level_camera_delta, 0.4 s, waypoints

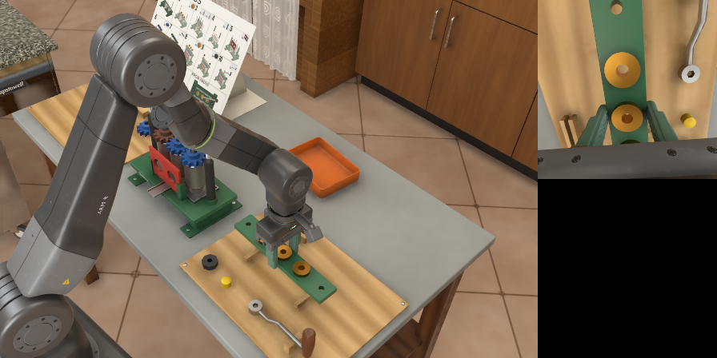R 42 924 760, 0 100 0, -75 0 -66, 48. Base. Camera 994, 1 68 73, 100 -1 0

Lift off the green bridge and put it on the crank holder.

R498502502499499500490 B500500500
